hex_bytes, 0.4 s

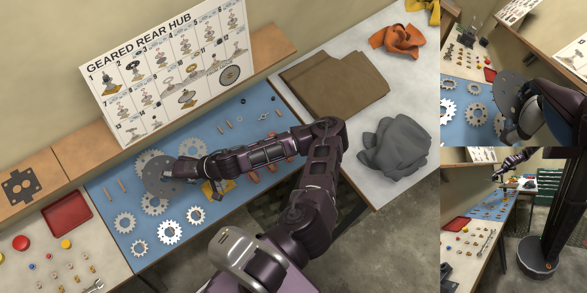R -128 1268 449, -30 95 4, -94 -30 14, 26, tips 13 13 91, 14 66 91, 5 37 58, -8 35 51, -18 34 46. Base. Camera 2256, -1 92 40, 100 1 0

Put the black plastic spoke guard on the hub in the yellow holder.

73F3FF6566B07F1815B90800800800800800800800800800800800800800800800800800800
